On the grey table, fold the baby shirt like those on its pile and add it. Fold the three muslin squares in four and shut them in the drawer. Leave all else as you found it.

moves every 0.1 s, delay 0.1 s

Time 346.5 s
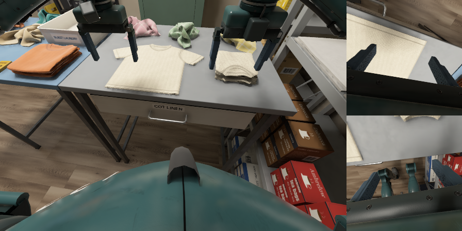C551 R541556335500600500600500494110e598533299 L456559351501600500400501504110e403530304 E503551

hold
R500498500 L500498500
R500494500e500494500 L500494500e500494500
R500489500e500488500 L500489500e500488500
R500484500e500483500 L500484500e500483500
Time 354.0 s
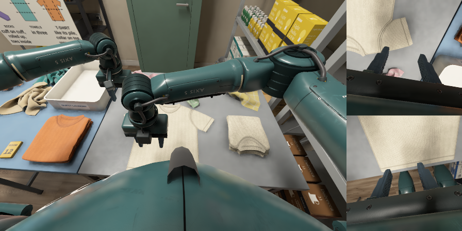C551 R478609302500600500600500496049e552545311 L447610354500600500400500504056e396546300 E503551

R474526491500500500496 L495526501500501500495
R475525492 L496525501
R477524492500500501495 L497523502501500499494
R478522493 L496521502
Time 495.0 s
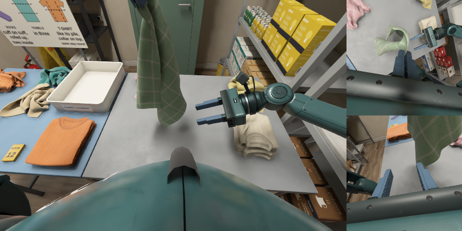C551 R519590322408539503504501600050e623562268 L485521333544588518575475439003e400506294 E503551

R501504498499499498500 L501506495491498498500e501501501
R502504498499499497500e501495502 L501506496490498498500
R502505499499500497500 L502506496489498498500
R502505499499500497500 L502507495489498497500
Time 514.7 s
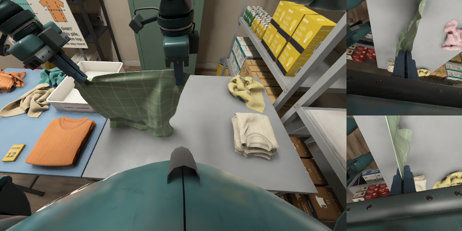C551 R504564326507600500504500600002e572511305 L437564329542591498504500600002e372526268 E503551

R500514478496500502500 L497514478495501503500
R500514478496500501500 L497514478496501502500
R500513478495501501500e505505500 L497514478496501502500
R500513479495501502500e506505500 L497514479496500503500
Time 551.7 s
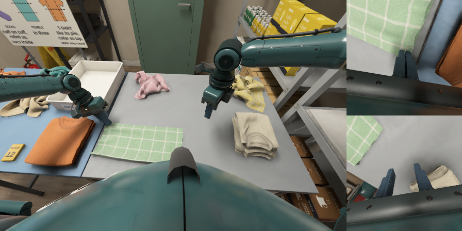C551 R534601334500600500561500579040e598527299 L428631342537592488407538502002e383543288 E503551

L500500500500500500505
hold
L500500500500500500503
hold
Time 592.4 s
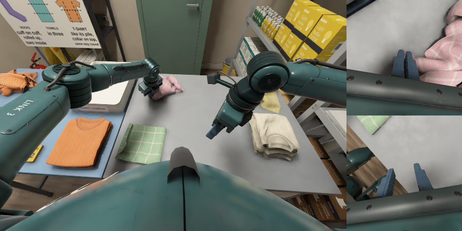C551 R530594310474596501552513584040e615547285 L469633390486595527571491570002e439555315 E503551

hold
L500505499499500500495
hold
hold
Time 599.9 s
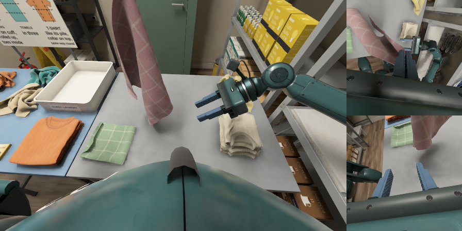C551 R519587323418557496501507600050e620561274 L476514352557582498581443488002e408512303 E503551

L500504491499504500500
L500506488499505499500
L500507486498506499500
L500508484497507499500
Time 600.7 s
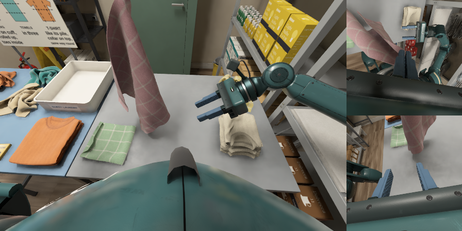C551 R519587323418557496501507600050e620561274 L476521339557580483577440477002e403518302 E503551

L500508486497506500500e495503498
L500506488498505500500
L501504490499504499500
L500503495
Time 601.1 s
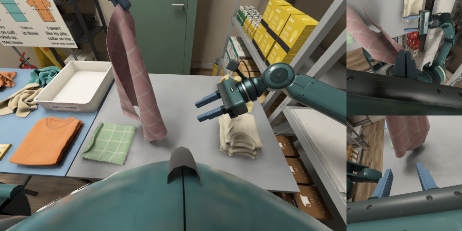C551 R519587323418557496501507600050e620561274 L476524335556579477575439474002e401520302 E503551

L500501499500501500500
hold
hold
hold
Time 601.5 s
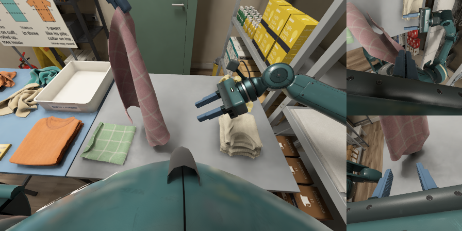C551 R519587323418557496501507600050e620561274 L476524334556580476575439473002e401520302 E503551

hold
hold
hold
hold
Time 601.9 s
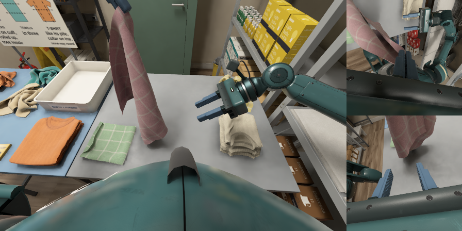C551 R519587323418557496501507600050e620561274 L476524334556580477575439473002e401520302 E503551

hold
hold
hold
hold
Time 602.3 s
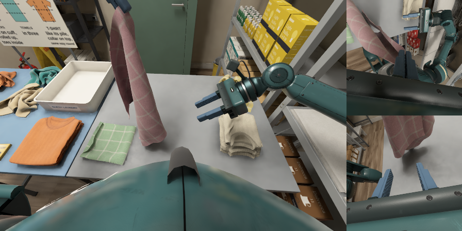C551 R519587323418557496501507600050e620561274 L476524334556580477575439473002e401520302 E503551

hold
hold
hold
hold
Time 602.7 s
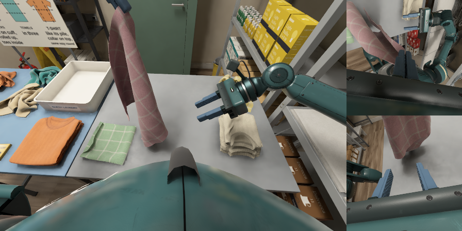C551 R519587323418557496501507600050e620561274 L476524334556580477575439473002e401520302 E503551

hold
hold
hold
hold
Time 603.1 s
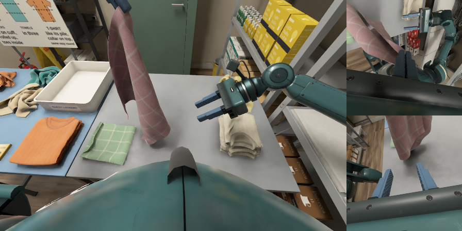C551 R519587323418557496501507600050e620561274 L476524334556580477575439473002e401520302 E503551

hold
hold
hold
hold
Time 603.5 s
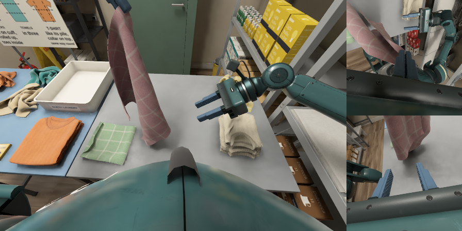C551 R519587323418557496501507600050e620561274 L476524334556580477575439473002e401520302 E503551

hold
hold
hold
hold
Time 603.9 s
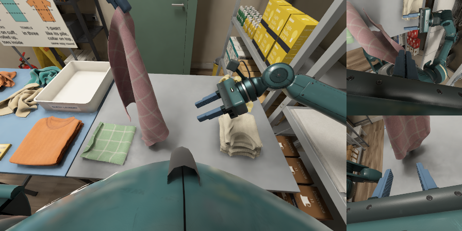C551 R519587323418557496501507600050e620561274 L476524334556580477575439473002e401520302 E503551

hold
hold
hold
hold
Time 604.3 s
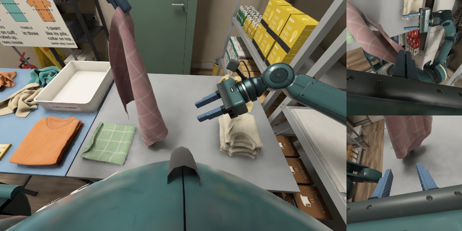C551 R519587323418557496501507600050e620561274 L476524334556580477575439473002e401520302 E503551

hold
hold
hold
hold
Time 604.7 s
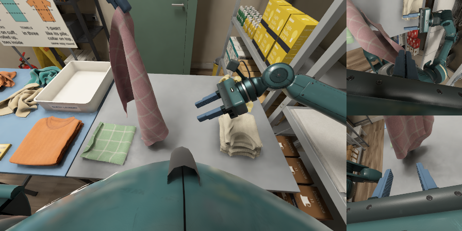C551 R519587323418557496501507600050e620561274 L476524334556580477575439473002e401520302 E503551

hold
hold
hold
hold
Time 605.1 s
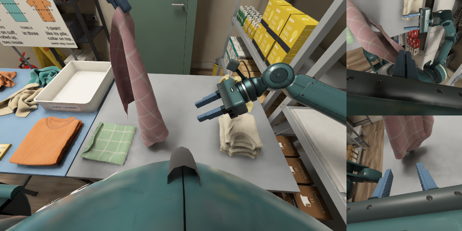C551 R519587323418557496501507600050e620561274 L476524334556580477575439473002e401520302 E503551

hold
hold
hold
hold
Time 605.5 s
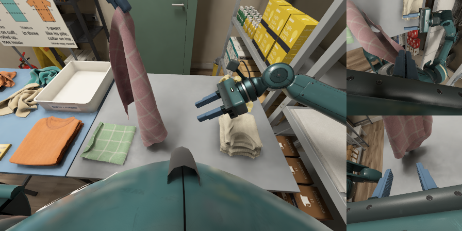C551 R519587323418557496501507600050e620561274 L476524334556580477575439473002e401520302 E503551

hold
hold
hold
hold
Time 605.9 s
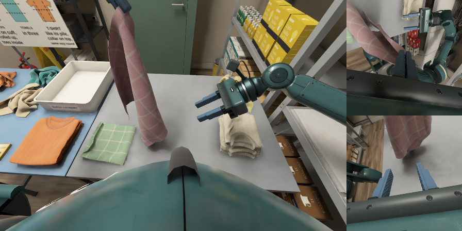C551 R519587323418557496501507600050e620561274 L476524334556580477575439473002e401520302 E503551

hold
hold
hold
hold
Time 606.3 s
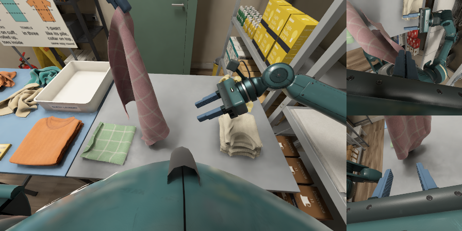C551 R519587323418557496501507600050e620561274 L476524334556580477575439473002e401520302 E503551

hold
hold
hold
hold
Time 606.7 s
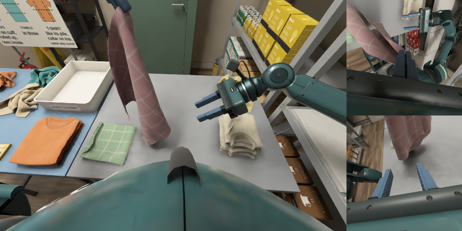C551 R519587323418557496501507600050e620561274 L476524334556580477575439473002e401520302 E503551

hold
hold
hold
hold
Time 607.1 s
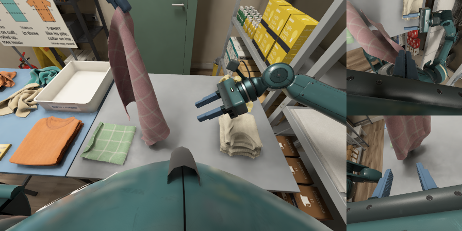C551 R519587323418557496501507600050e620561274 L476524334556580477575439473002e401520302 E503551

hold
hold
hold
hold
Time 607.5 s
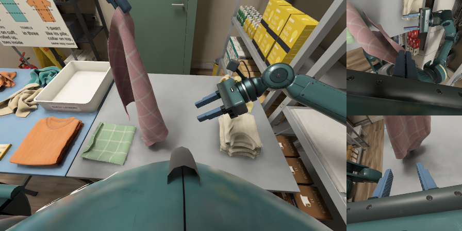C551 R519587323418557496501507600050e620561274 L476524334556580477575439473002e401520302 E503551

hold
hold
hold
hold
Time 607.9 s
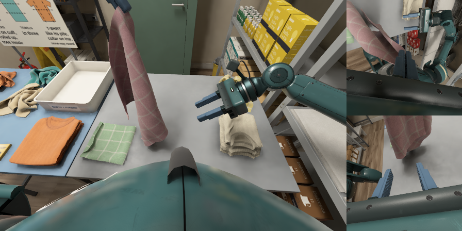C551 R519587323418557496501507600050e620561274 L476524334556580477575439473002e401520302 E503551

hold
hold
hold
hold
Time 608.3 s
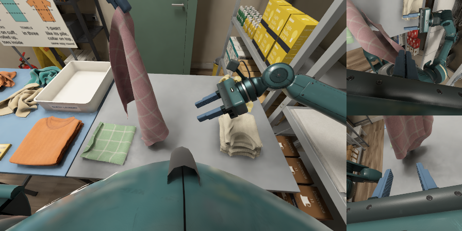C551 R519587323418557496501507600050e620561274 L476524334556580477575439473002e401520302 E503551

hold
R500500501500499500500 L500500500501503500500
R501501502501497499500 L500500501502507499500
R501501503501496499500 L501500502503510499500
R501501504501495499500 L501500502504511499500
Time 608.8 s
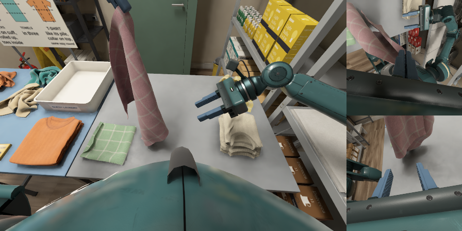C551 R520587323418558494497507600050e619561275 L476524335555580474572440465002e403520303 E503551

R502501505501495499500 L501500502504512499500
R502501504501494499500 L501500503504513499500
R502501504501494499500 L501500503504513499500
R502502505501494499500 L501500503505513499500
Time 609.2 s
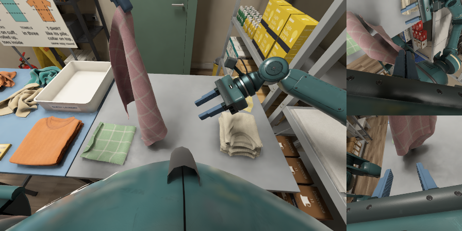C551 R520588325420559488489505599050e617562278 L477524336550581469563441449002e408521305 E503551

R502502505501494498500 L501500502505512500500
R502501505502493498500 L502500501504511500500e509495503
R502501505502493498500 L502500501503509499500
R502502506501493498500 L502500501502508499500
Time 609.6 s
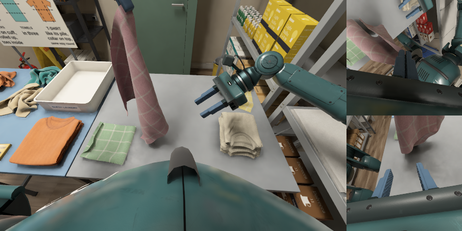C551 R521589328424562480478503597050e613562282 L477524337546582466552444435002e411519307 E503551

R502502506501493498500 L502501500502506499500
R502502506502493499500 L503504498502504500500
R502502505502492499500 L505506496502503500500
R502502505501492498500 L506508494501503499500
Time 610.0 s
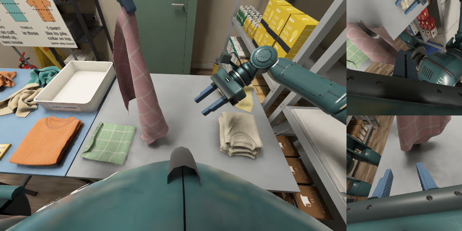C551 R522589330428563473467502594050e610562286 L479526336544583465548446431002e413520308 E503551

R502502506501493498500 L507510493501502499500
R502502506502493498500 L508510493501502499500
R502502506502493498500 L508509492501502500500
R502502506502493498500 L509507491501502500500
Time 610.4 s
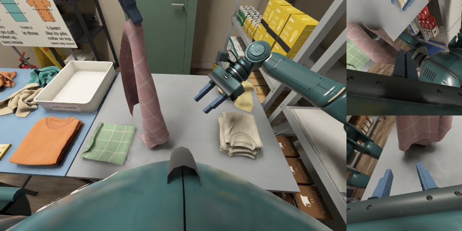C551 R523590333433566467457501590050e605561291 L483530332543583465545447428002e412523308 E503551

R502502505501493498500 L510506491501502499500
R502502505501493498500 L511505490501503499500
R502502505501494499500 L513504489501503499500e501499500
R502501505501494499500 L515503487501503499500
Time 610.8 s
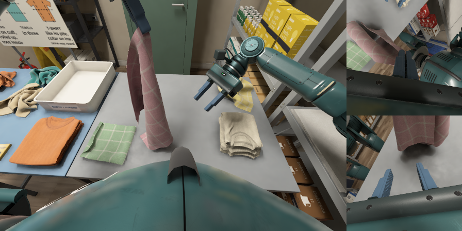C551 R524591335437568462449501586050e601560294 L487532328543583465542447426002e412524308 E503551

R502501504502495499500 L516503487501502499500
R501501504502495499500 L516503487501502498500
R502502504501495498500 L515503488501502499500
R501501504501496498500 L514502488501502499500
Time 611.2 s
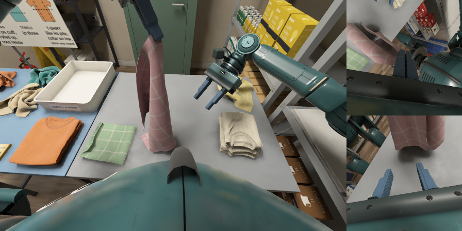C551 R525591336441570459443500582050e598559297 L494533323543583465539448424002e414524309 E503551

R501501503501496499500 L512502490501502499500
R501501502500497500500 L509501492
R501501501500498500500 L505501496
R500500500
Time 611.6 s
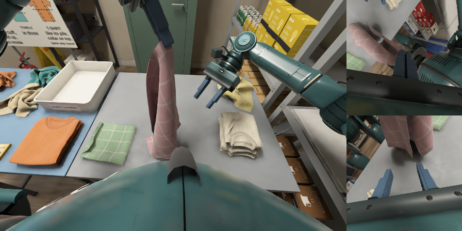C551 R525592337444570456439500579050e596559298 L498534320543583465537448423002e415525310 E503551

hold
hold
hold
hold
